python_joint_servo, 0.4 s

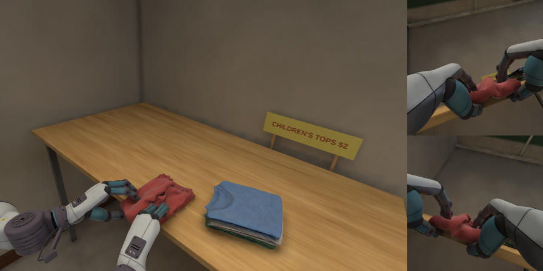R joints 104 52 -103 127 -45 -67 120, 722 -55 811, 79 36 -50, 53 0 85, 37, tips 21 22 153, 30 79 155, 6 80 155. L joints 62 46 -54 128 -42 -47 94, 717 53 807, 79 -35 -51, -54 0 -84, 28, tips 22 -31 154, 29 -80 155, 6 -80 155. Torso joints 275. Base. Camera 408 -396 1321, 75 49 -44, 58 -81 9
right.servo_j([1.815, 0.904, -1.801, 2.217, -0.778, -1.172, 2.098])
right.gripper.move(0.037)
right.move_thumb(0.021, 0.022, 0.153)
right.move_index(0.030, 0.079, 0.155)
right.move_middle(0.006, 0.080, 0.155)
left.servo_j([1.073, 0.798, -0.948, 2.228, -0.734, -0.827, 1.634])
left.gripper.move(0.028)
left.move_thumb(0.022, -0.031, 0.154)
left.move_index(0.029, -0.080, 0.155)
left.move_middle(0.006, -0.080, 0.155)
torso.move(0.275)
base.move(0.000, 0.000, 0.000)

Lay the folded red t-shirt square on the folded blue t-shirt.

right.gripper.move(0.030)
right.move_index(0.030, 0.071, 0.155)
right.move_middle(0.006, 0.072, 0.155)
left.gripper.move(0.006)
left.move_thumb(0.021, -0.034, 0.154)
left.move_index(0.029, -0.071, 0.155)
left.move_middle(0.006, -0.072, 0.155)
